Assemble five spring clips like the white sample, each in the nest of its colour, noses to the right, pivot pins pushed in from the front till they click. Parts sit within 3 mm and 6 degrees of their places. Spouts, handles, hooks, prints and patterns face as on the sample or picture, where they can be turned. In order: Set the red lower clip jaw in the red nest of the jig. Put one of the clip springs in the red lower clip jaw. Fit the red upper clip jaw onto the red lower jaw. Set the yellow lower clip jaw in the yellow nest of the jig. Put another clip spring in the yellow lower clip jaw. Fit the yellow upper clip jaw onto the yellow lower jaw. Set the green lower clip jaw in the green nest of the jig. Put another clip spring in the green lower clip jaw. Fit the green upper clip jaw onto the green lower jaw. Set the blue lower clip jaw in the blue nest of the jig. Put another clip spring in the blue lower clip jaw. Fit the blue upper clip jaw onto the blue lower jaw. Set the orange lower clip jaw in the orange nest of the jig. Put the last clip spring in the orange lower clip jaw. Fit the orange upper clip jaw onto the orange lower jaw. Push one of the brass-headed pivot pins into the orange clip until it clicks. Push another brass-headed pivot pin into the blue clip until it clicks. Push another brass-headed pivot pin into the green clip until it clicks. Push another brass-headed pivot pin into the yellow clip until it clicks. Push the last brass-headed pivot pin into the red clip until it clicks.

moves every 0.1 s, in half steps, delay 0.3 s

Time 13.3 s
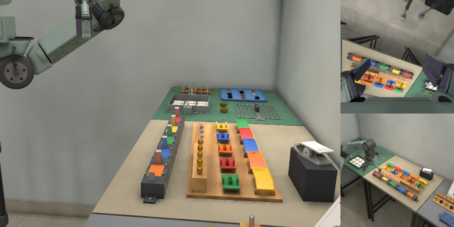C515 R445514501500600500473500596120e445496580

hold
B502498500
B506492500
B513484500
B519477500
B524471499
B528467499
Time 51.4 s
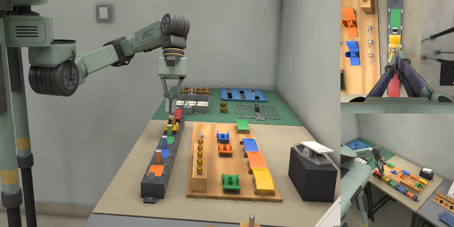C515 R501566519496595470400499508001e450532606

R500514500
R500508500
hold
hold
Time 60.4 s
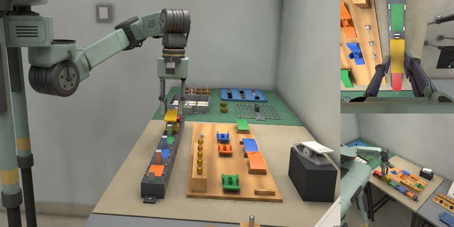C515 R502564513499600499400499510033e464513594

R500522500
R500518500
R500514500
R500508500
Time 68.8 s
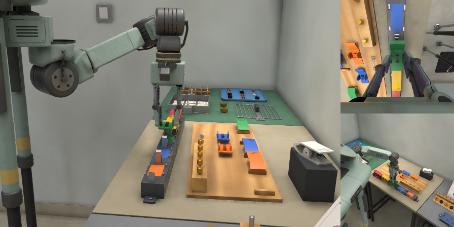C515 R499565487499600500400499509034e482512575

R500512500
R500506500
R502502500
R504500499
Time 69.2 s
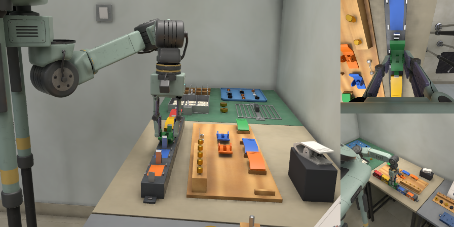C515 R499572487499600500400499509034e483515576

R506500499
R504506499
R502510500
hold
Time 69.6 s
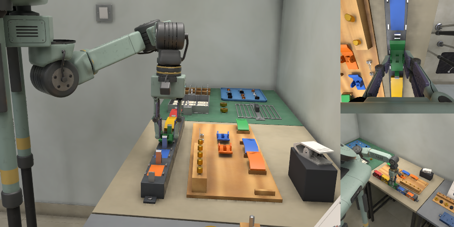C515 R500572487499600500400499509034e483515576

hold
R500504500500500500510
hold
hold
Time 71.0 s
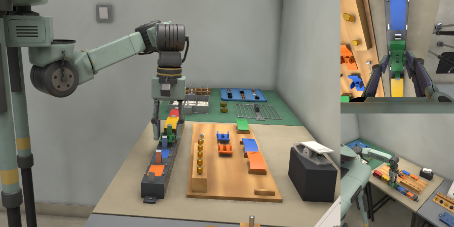C515 R500573487499600500400499509044e483515576

R537484554484500500500
R546502573482498502500
R553510580480498503500
R553516580482498500500
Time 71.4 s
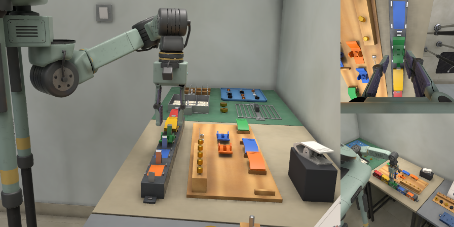C515 R503563491499600495400499509035e478516583

R555522581482498500500
R551528576482498500500
R546532571484498502500
R533530548490498501500
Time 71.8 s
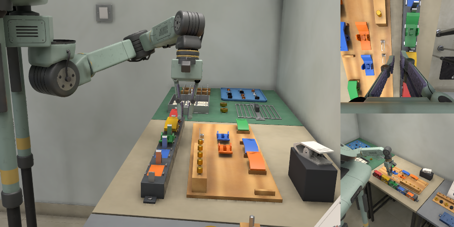C515 R513565507498598482400499508014e470526593

R518526526
R507516509
hold
hold
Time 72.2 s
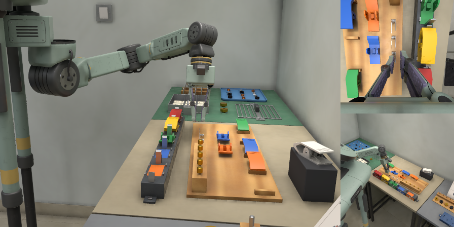C515 R523571521497595470400499507014e463538600

hold
hold
hold
hold
R500510500
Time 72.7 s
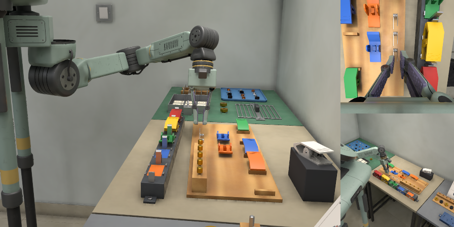C515 R524573522497595470400499507014e462539601

R500522500
R500528500
R498526500
R498516500
R500504500
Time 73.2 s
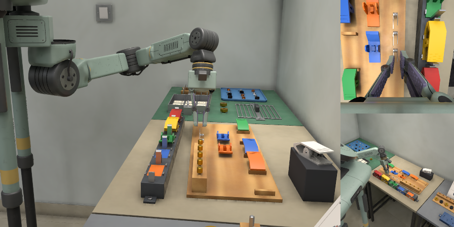C515 R524577522497595470400499507014e462541601

hold
R502500500500500500486
hold
R500500500
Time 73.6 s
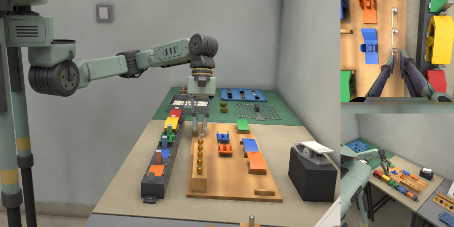C515 R523579522497595470400499507014e462542601

hold
hold
hold
R500484500
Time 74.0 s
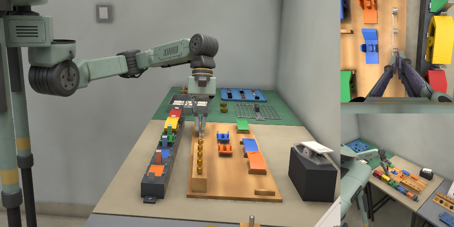C515 R524579522497595470400499507001e462542601

R497466496
R486446484
R471432467500502500500
R457436451
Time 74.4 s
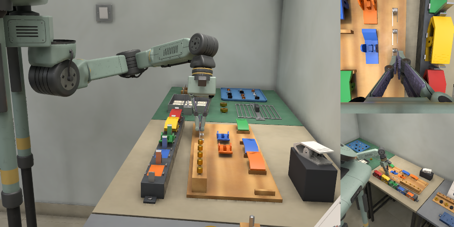C515 R524578522497595470400499507001e462541601

R445446437
R440464429
R436478426498502500500
R436498428
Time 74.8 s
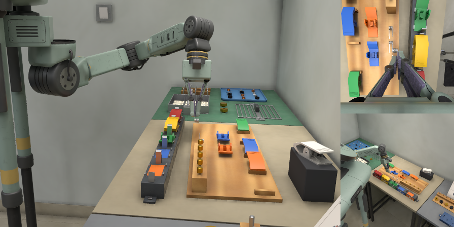C515 R516564514497596471400500507001e464531599

R443514435498502502500
R462524457
R483528480
R493518493
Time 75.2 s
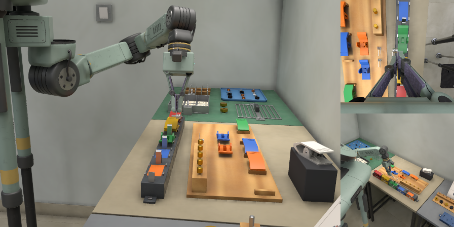C515 R504560500498595470400500508001e467527596

hold
hold
hold
hold
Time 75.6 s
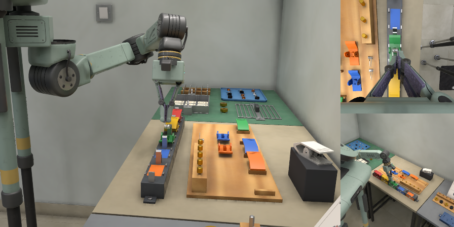C515 R498565494496595470400499509001e470528594

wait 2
R502508500
R502514500
R500520498
R500522498
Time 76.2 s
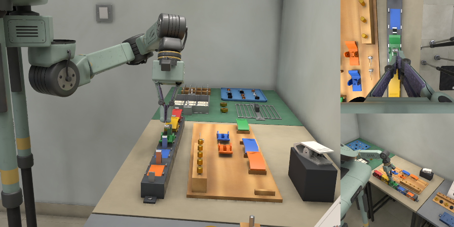C515 R499565494496595470400499509001e469528594

R500520500
R500516502
R500510500
hold
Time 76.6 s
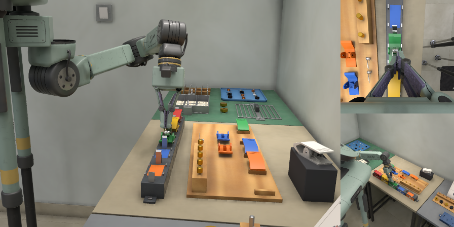C515 R499569493496595470400499509001e470530594

R500500500
hold
R500500500500500500510
hold
hold
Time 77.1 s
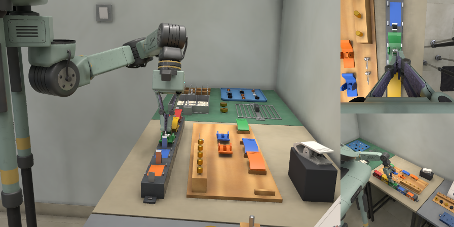C515 R499571493496595470400499509001e470531595

hold
hold
R500500500500500500492
hold
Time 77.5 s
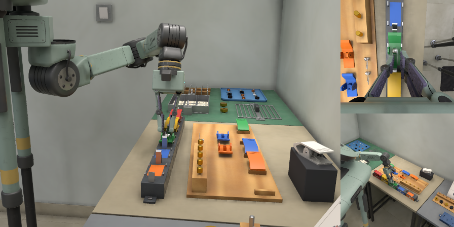C515 R499571493496595470400499509016e470531595

hold
hold
hold
hold
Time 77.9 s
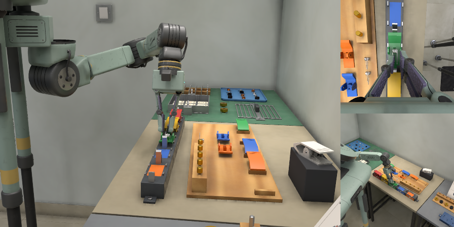C515 R499571493496595470400499509010e470531595

R500486500
R504470503502500500538
R520462517504500499500
R542462531508500499500
R563470546510500499500
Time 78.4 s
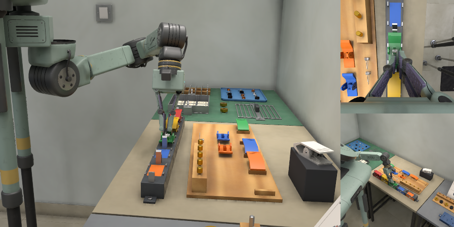C515 R499570493496595470400499509006e470530595

R576482554512500498500
R581492562514498498500
R581498560512498498500
R581500560512500498500
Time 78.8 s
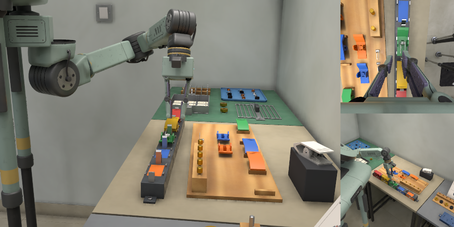C515 R509562502497597476400499509033e470525593

R581504562514500498500
R583508562514498498500
R583510562512498498500
R581514560512500496500
